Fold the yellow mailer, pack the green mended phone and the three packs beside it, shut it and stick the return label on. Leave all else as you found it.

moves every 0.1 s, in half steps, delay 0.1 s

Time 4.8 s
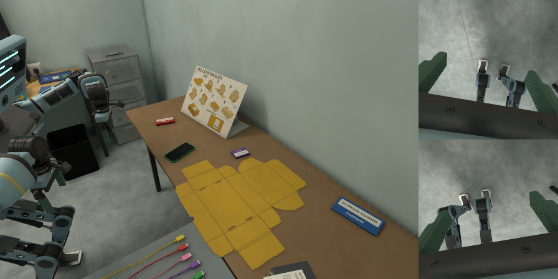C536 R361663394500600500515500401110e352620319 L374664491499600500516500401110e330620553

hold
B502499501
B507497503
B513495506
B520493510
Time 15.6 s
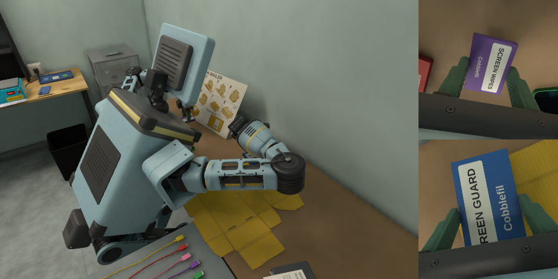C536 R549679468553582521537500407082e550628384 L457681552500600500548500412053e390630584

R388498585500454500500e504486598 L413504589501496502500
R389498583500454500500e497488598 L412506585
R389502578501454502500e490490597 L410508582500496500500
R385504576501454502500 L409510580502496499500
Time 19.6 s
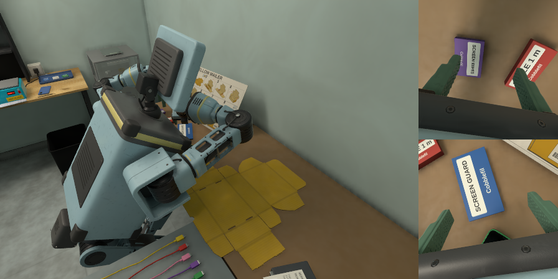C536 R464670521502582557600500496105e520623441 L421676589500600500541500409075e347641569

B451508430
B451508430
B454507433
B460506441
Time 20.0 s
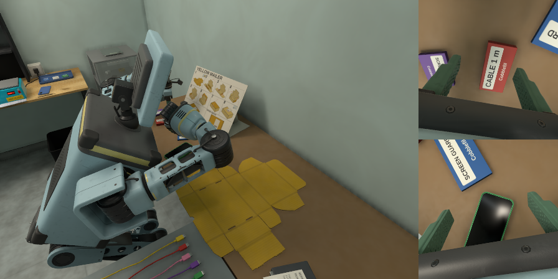C536 R461670499515582556597500475105e499623409 L433676575500600500521500402075e357641570

B468505453
B477503466
B487501481
hold
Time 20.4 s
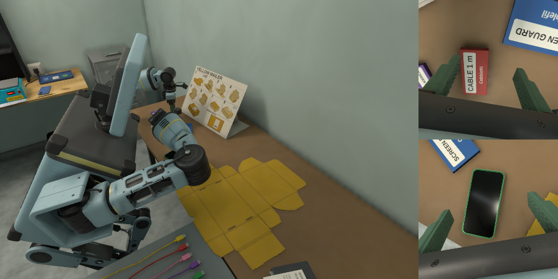C536 R457670486522582553593500462105e481623390 L439676565500600500508500400075e365641570

hold
hold
hold
hold
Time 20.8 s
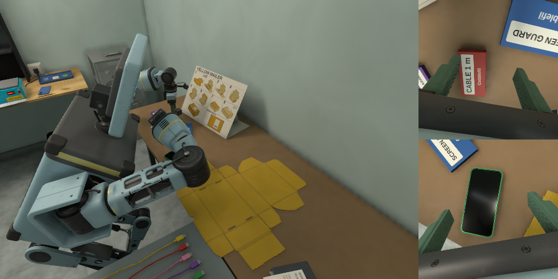C536 R457670486522582553593500462105e479623388 L440676565500600500508500400075e365641570

hold
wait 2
R498500501501500502500
R497502499501502506500
R496504500501504511500e505500496
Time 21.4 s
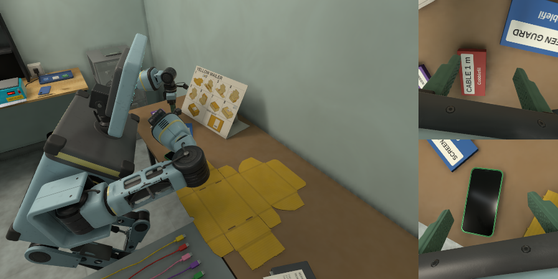C536 R457670486522582553593500462105e479624388 L440676565500600500508500400075e365641570

R491504500500504515500e502498495
R489504501503506521500e503500492
R487504501503508525500e506500489
R486502502503510530500e504500489
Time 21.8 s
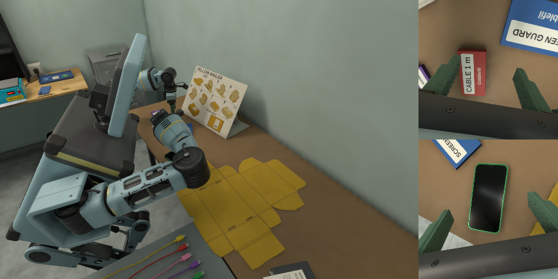C536 R455671486514583553590511459105e480624387 L440676565500600500508500400075e365641570

R484498503505512535500e505504487
R482496504507514539500e507506481
R483492506507516543500e507508481
R485484509508518549500e507506481 Le500500500
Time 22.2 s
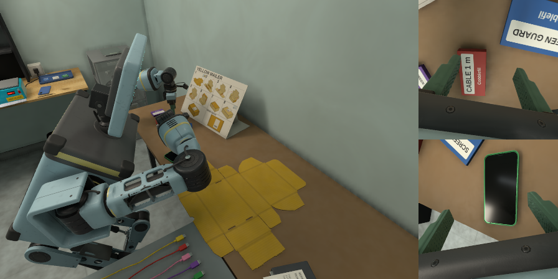C536 R452671487498583556580535452105e481624384 L440676565500600500508500400075e365641570

R487478510509522553500e506506480
R491470513510524555500e507508477
R499462516512528558500e506504475
R509452520513532562500e506508475
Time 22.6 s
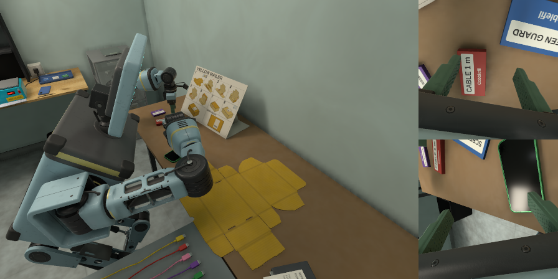C536 R449666489476574563552565444105e482626380 L440676565500600500508500400075e365641570

R520444524513534567500e506510475
R532438522515536570500e506510471
R550434523518542571500e506512471
R569430521518544571500e504508471
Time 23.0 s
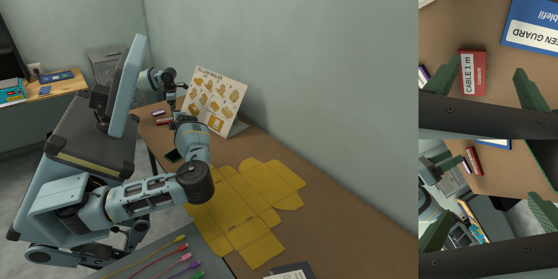C536 R453655494463551578499584445105e483627375 L440677565500600500508500400075e365641570

R589430516519546575500e504506470
R607432507520550577500
R627440498520552577500
R644446488521556578500
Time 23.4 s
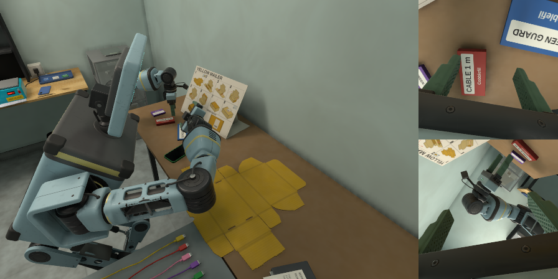C536 R472640497475520595437571468105e484629368 L440676565500600500508500400075e365641570

R656458474521558578500
R667470460523560578500
R672484444526560579500e501508473
R673500431526562579500e501516473
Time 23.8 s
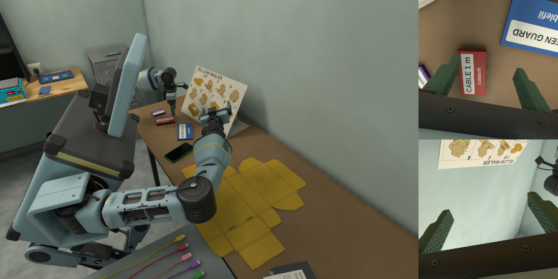C536 R505630492513500599404523513105e484630362 L440676565500600500508500400075e365641570

R669516417526564579500e500504480
R659524406528564575500
R646532397530564574500
R632544390532564573500
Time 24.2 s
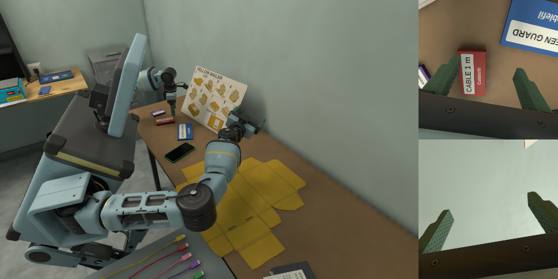C536 R542632474557501582425462554105e484631357 L440676565500600500508500400075e365640570

R614546385535564570500e499492494
R594550385536562567500e497486493
R576548388536562563500e499490498
R556550392536562558500e497488499
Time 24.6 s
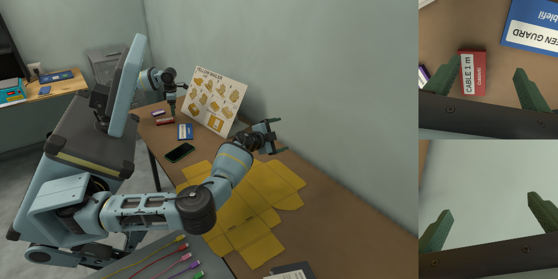C536 R565641452582520554478424561105e484630355 L440676565500600500508500400075e365641570

R539552398535562556500e499490503
R524542405535560552500e500488504
R510546413534558548500e498492501
R499536423532556545500e497482504
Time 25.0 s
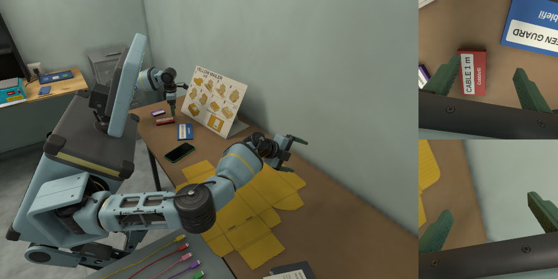C536 R577654426584550520544415528105e484629355 L440677565500600500508500400075e365641570

R490536432528552542500e497486504
R485528443524548537500e498490505
R479526450523544536500e499492503
R476522458521540532500e502492504
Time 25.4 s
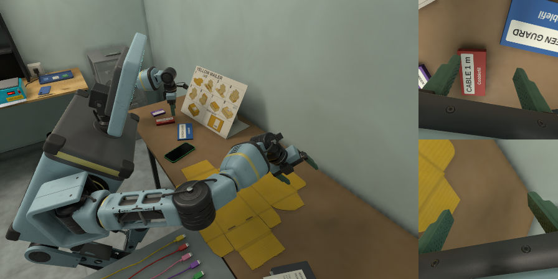C536 R575661411570572503571431486105e483626355 L440676565500600500508500400075e365640570

R475516465518536529500e499492503
R474514472516532526500e501496502
R476508478513528523500e501496502
R480508481511524519500e501496502
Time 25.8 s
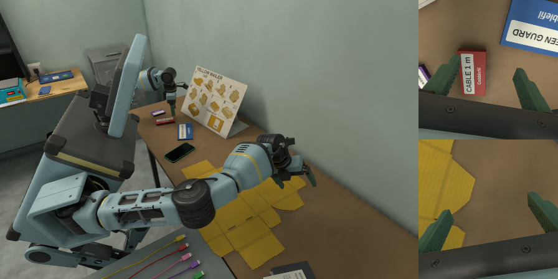C536 R570665403552585497576452457105e483624355 L440676565500600500508500400075e365641570

R483506488509520515500e499494503
R485504492508516512500e499494503 Le498496501
R489504494504510509500
R493502494503506505500
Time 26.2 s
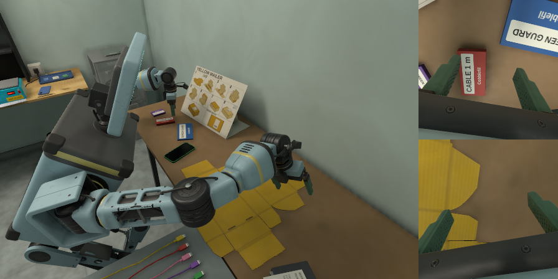C536 R566666400541591497573465441105e483623355 L440676565500600500508500400075e365640570

hold
hold
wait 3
R501500502
hold
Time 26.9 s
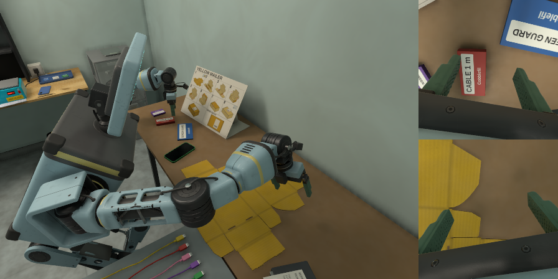C536 R565666399539592497572468439105e483623355 L440676565500600500508500400075e365640570

hold
R500500500501500502465 L503500496500500500495
R496504497502504504500 L515500475500498500500
R491508495503506507500 L531502453498494501500
